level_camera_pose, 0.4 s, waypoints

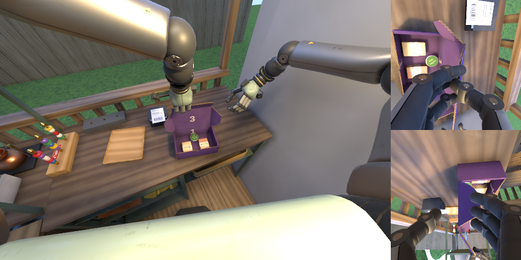R 180 452 500, -63 77 -11, 19 1 -98, 43, tips 0 -31 145, 23 29 147, 0 30 147, -23 30 146. L -59 376 406, -8 92 39, -19 -39 90, 0, tips 0 0 141, 23 5 142, 0 -11 149, -23 5 142. Base. Head -7 53. Camera 657, 0 80 60, 100 0 0
R545613375437577489519501402043t500500500i500500500m500500500r500500500 L485594352492592539481461590000t500500500i500500500m500500500r500500500 B500500500 E500500

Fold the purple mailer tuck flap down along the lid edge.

L483591355494594534481465592000t500508502i500492504m500507498r500493503 E499501
